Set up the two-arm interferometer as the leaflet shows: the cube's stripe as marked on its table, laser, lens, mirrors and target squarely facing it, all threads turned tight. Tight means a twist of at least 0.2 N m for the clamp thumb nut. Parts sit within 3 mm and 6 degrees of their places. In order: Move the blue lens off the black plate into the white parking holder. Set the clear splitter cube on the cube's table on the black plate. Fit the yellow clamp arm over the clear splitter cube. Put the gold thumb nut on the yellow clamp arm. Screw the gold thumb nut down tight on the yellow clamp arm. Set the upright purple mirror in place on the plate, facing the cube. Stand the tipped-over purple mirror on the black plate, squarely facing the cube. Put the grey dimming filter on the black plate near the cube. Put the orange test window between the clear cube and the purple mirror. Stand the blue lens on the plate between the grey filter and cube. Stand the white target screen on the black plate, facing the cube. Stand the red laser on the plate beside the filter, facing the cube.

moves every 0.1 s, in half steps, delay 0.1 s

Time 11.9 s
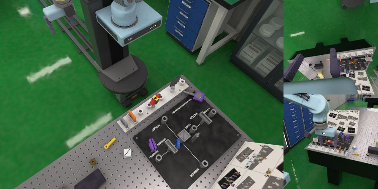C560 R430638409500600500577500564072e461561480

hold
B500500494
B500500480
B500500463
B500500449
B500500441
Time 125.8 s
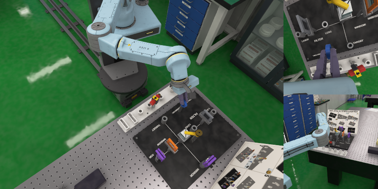C560 R550680343527587459417500444010e463644399

R550492445500488500500e583516500
R534494463500492500500e559508504
R517498479
hold
hold
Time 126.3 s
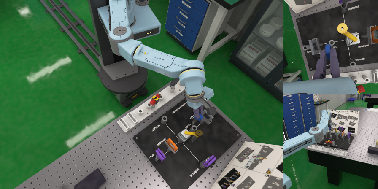C560 R561678330531587462422500437010e482647399

hold
R508508490498498501500
R516518482
R513522485
R504520494
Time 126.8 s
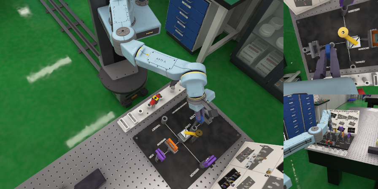C560 R563680328531587461423499436010e485648399

R499522498
R500526500499500498500
R500532500
R500538500
R500530500
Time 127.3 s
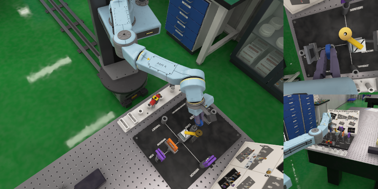C560 R564687327532586461423500436010e485652399

R500518500
hold
R500504500
hold
hold
R500502500501500502514
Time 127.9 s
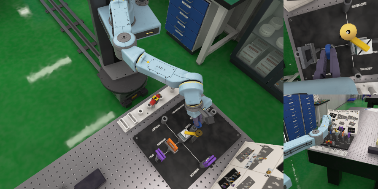C560 R564691327532586461423499436010e485654399

hold
R500502500500500500500
hold
R499498498
R497496497
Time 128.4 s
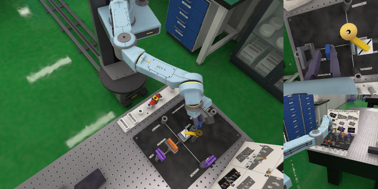C560 R564692327532586461423499436024e485654399

R495492498
R494484501e494498501
R495472502e494490501
R494460505e492480501
R483460525506500504500e477470502
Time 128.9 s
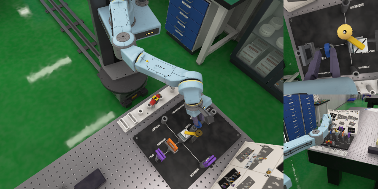C560 R562688327532586461423499436024e484653399

R468478561514500511500e456468500
R454492589521500517540e445464499
R447498605525502522540e442462502
R444502613529502524540e446456507
R444506618530500524540e452450511
